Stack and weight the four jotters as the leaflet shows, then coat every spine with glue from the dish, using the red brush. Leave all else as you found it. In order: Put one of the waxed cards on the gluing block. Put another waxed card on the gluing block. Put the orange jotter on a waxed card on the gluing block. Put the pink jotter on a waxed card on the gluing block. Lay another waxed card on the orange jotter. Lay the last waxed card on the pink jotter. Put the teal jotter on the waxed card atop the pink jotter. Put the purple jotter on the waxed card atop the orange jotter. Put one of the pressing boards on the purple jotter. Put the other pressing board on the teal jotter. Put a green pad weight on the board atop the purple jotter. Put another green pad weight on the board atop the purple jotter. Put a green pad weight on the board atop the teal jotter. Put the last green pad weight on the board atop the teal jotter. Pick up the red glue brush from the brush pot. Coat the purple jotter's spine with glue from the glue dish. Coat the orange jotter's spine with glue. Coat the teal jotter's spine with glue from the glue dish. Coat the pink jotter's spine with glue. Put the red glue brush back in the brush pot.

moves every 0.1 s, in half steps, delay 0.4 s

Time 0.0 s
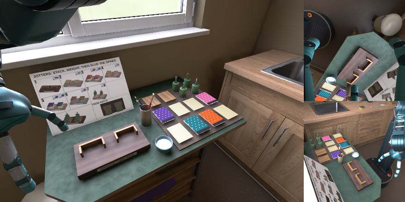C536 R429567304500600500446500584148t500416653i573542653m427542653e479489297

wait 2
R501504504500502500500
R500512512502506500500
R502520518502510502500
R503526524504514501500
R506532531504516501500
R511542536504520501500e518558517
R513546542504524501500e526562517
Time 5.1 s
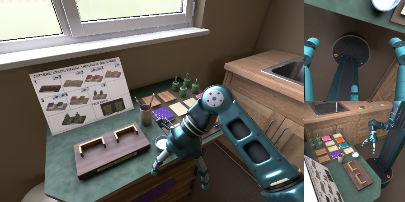C536 R520607321500600500598500521148t500416653i573542653m427542653e563565266

B504500493
R498500498500498500500 B515500500
B531500501
R497502507 B545500501
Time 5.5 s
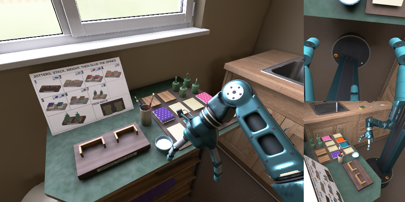C536 R532607328500600500600500505148t500416653i573542653m427542653e565565267

B555500500
B559500500
B557500500
B550500500
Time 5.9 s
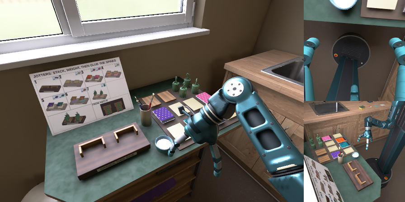C536 R532607333500600501600500505148t500416653i573542653m427542653e564565273

B539500500
B523500500
B508500496
B500500485
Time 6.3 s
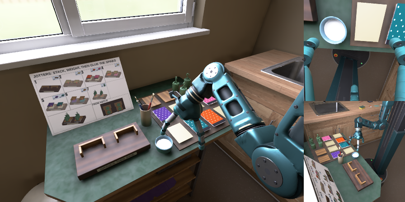C536 R526608358500600500600500505148t500416653i573542653m427542653e559565295

B499500472
B499500468
B500500479
hold
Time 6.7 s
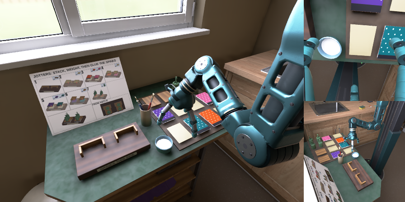C536 R524608369500600499600500504148t500416653i573542653m427542653e557565306

hold
hold
hold
hold
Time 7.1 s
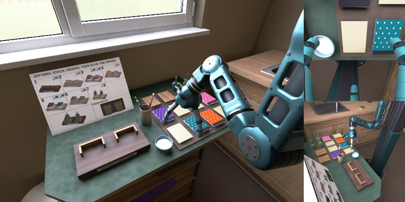C536 R530607369500600500600500497148t500416653i573542653m427542653e558565306

hold
hold
R500512500t500504500i497498500m503498500
R500526498t500509500i492495500m508495500
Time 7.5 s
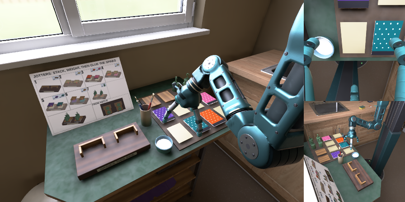C536 R530607370500600500600500497148t500416653i573542653m427542653e558565306

R499542496t500512500i490494500m510494500
R499552496t500510500i491495500m509495500
R502548498t500507500i491495500m509495500
R502534498t500505500i491495500m509495500
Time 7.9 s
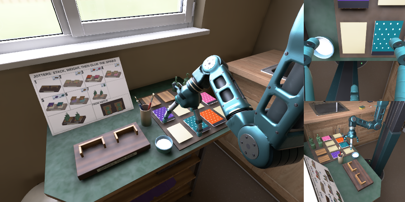C536 R530608370500600500600500497148t500417653i572542653m428542653e558565306

R500516500t500505500i491495500m509495500
Rt500506500i491495500m509495500
R500500500t500507500i497498500m503498500
Rt500508500i496498500m504498500
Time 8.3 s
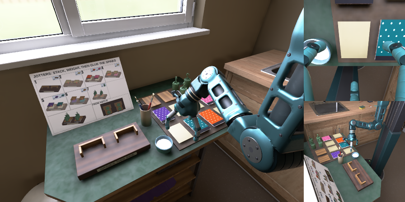C536 R530618369500600500600500497123t500430653i560535653m440535653e558565304

Rt500500499i499499500m501499500
Rt500502500i490494499m510494499
Rt500499500i499499500m501499500
Rt500505500
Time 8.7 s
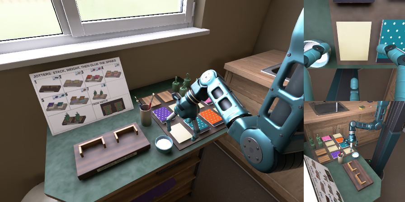C536 R530620369500600500600500497103t500437653i550529653m450529653e558565304

R500502500
R500514498
R500530498
R500542498
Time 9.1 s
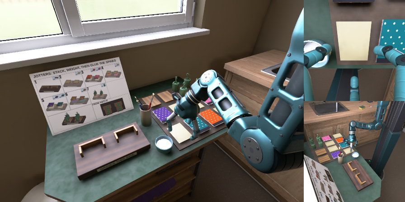C536 R530620369500600500600500497092t500440653i545526652m455526652e558565304

R500546500
R500536500
R500522500
R500510500
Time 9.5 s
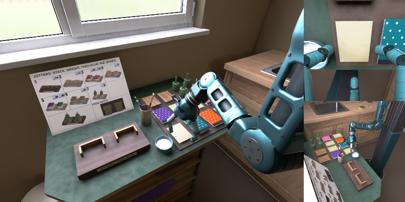C536 R530623369500600500600500497094t500444652i548528653m452528653e558565304

hold
hold
Rt500502500i498499500m502499500
Rt500504500i496498500m504498500
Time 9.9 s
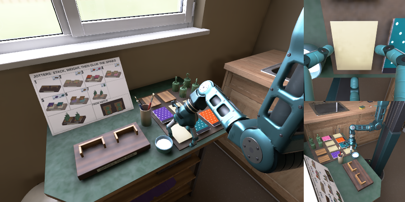C536 R530630369500600500600500497094t500444652i548528653m452528653e558565304

Rt500501500i499499500m501499500
Rt500504500i494497500m504497500
hold
Rm504498500
Rt500504500i493496500m503498500
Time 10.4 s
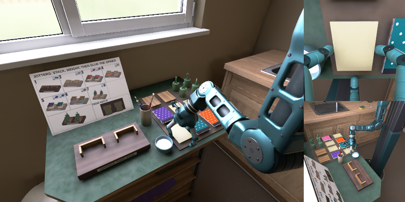C536 R530630369500600500600500497092t500446652i547527652m453527653e558565304

hold
hold
R498490498
R498476498
R498460500i495497500
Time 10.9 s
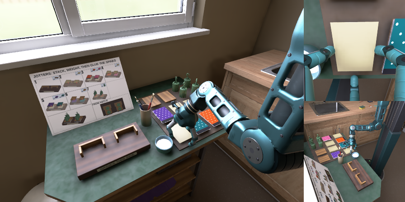C536 R530630369500600501600500497086t500448653i546527652m458524653e558565304

R498454498t500503500i496498500m499500500
R482456493t500502500
R463464487m499501500
R439468480t500503500
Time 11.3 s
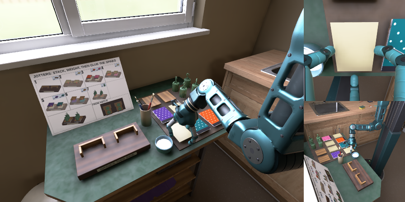C536 R530627369500600500600500497085t500448653i546526653m459524653e558565304

R419470473t500504499i495497499m501500499
R403470466
R395472466
R391476465t500504500i495497500
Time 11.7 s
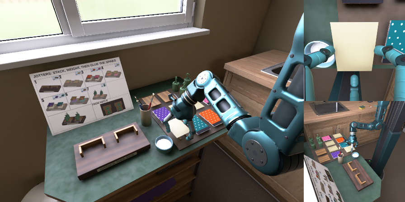C536 R525619367500600500600500497086t500447653i546526653m458524653e559565303

R391478463t500503500i496497500m499500500
R393480462i497498500m499501500
R393480464
R395482466
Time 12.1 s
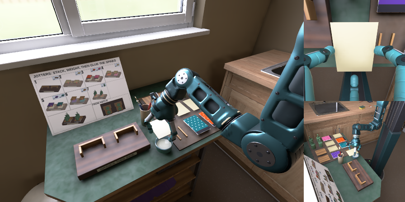C536 R505613360501600500600499497085t500448652i545526652m459523652e560565306

R400482467t500504500i495497500
R403488466m501499500
R403494464i495496500
R400500461498500502500
